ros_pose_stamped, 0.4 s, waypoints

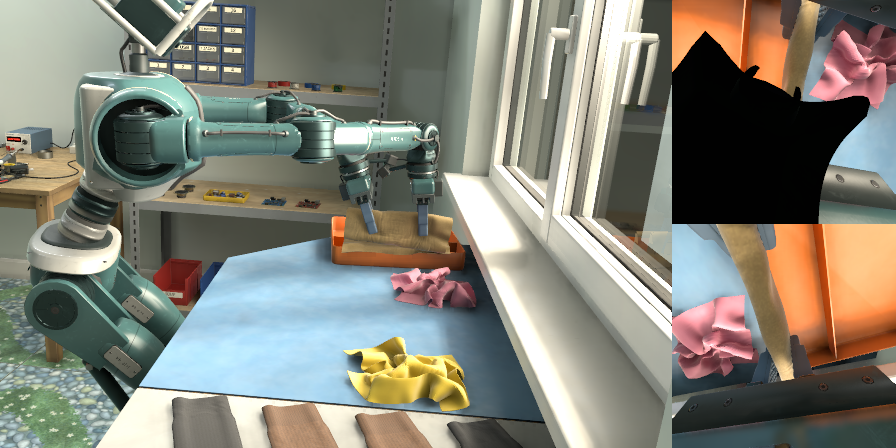R 646 -106 834, 11 -2 -99, 27 96 1, 19. L 535 -78 831, 33 -11 -94, -28 -96 1, 20. Base. Camera 147 -1454 1242, 21 94 -28, 98 -20 6
right_pose: {position: {x: 0.6457, y: -0.1056, z: 0.8337}, orientation: {x: 0.135, y: 0.989, z: -0.001, w: 0.056}}
right_gripper: {position: 0.0186}
left_pose: {position: {x: 0.5351, y: -0.0783, z: 0.8306}, orientation: {x: 0.974, y: -0.138, z: 0.175, w: 0.030}}
left_gripper: {position: 0.0197}
base: {forward: 0.0000, left: 0.0000, turn_left: 0.000}

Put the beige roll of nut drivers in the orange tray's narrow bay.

right_pose: {position: {x: 0.6466, y: -0.1062, z: 0.8472}, orientation: {x: 0.139, y: 0.989, z: -0.003, w: 0.055}}
right_gripper: {position: 0.0094}
left_pose: {position: {x: 0.5341, y: -0.0768, z: 0.8468}, orientation: {x: 0.975, y: -0.136, z: 0.173, w: 0.026}}
left_gripper: {position: 0.0108}
